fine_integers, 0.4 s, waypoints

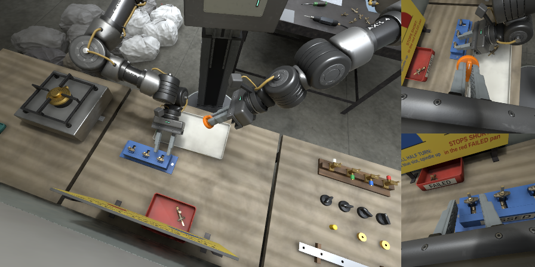R 584 -223 900, 88 -17 -44, -22 -98 -5, 39. L 543 -55 1085, 3 -69 -73, -93 24 -27, 10. Base. Camera 822 -107 1562, -43 3 -90, -5 100 5
58450,-22270,90006,25897,-3244,16142,3888,54349,-5531,108470,14805,-21331,8734,961,0,0,0

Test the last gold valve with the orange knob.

53323,-20996,92827,30867,-394,12812,2333,54375,-5640,108526,14746,-21367,8840,0,-8,0,0
